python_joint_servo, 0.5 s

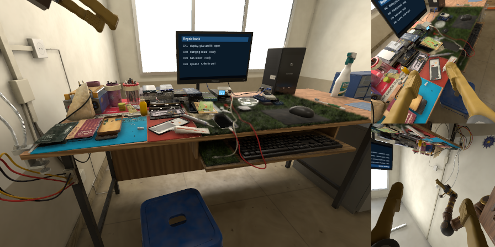R joints 125 40 13 114 60 -59 24, 417 -124 977, 11 99 -7, -99 12 6, 100. L joints 134 -16 -75 135 -69 92 -126, 405 426 1098, 85 -9 -52, -11 -99 -1, 46. Torso joints 353. Camera 165 52 1032, 76 52 -40, 56 -83 -1
right.servo_j([2.180, 0.703, 0.235, 1.990, 1.051, -1.028, 0.422])
right.gripper.move(0.100)
left.servo_j([2.341, -0.275, -1.313, 2.361, -1.199, 1.610, -2.191])
left.gripper.move(0.046)
torso.move(0.353)

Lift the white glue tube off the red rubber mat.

right.servo_j([2.179, 0.703, 0.235, 1.988, 1.051, -1.029, 0.423])
left.servo_j([2.031, -0.224, -1.145, 1.962, -1.214, 1.509, -2.286])
